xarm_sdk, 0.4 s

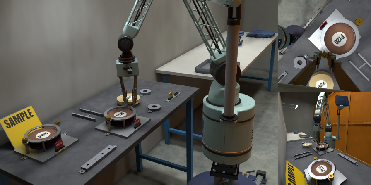R 522 217 953, 0 0 -100, 91 41 0, 27. Base. Camera -128 1652 1619, 36 -86 -36, -93 -36 -6
arm.set_servo_cartesian([521.7, 217.2, 953.5, -180.0, 0.1, 114.5])
arm.set_gripper_position(130)
base.move(0.0, 0.0, 0.0)

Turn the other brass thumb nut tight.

arm.set_servo_cartesian([521.7, 217.1, 953.7, -180.0, 0.1, 114.4])
arm.set_gripper_position(201)
